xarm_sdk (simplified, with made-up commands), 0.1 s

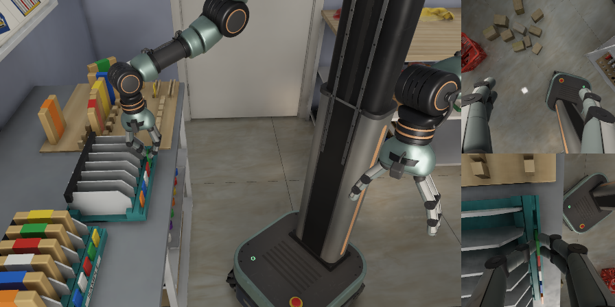R 422 -299 79, -7 6 -100, -80 60 9, 0, tips 0 -10 145, 12 7 147, -12 8 147. L 204 308 221, 16 16 -98, 21 -97 -12, 126, tips 0 75 145, 12 -74 147, -12 -74 147. Base. Camera 724 472 741, -47 -60 -65, -78 62 0
right.set_servo_cartesian([421.8, -299.3, 78.8, 175.0, 0.3, -127.0])
right.set_gripper_position(1)
right.move_thumb(0.0, -9.6, 145.1)
right.move_index(11.5, 7.4, 146.6)
right.move_middle(-11.5, 7.9, 146.5)
left.set_servo_cartesian([203.7, 308.4, 221.4, -172.9, -10.7, 11.0])
left.set_gripper_position(850)
left.move_thumb(0.0, 75.1, 145.4)
left.move_index(11.5, -74.1, 146.5)
left.move_middle(-11.5, -74.1, 146.5)
base.move(0.0, 0.0, 0.0)

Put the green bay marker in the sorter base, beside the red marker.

right.set_servo_cartesian([421.2, -298.8, 64.0, 175.0, 0.4, -127.0])
right.set_gripper_position(0)
right.move_thumb(0.0, 0.3, 140.0)
right.move_index(11.5, -1.5, 142.9)
right.move_middle(-11.5, 0.2, 143.0)
left.set_servo_cartesian([203.6, 308.3, 221.4, -172.9, -10.7, 11.1])
base.move(0.0, -0.2, 0.0)
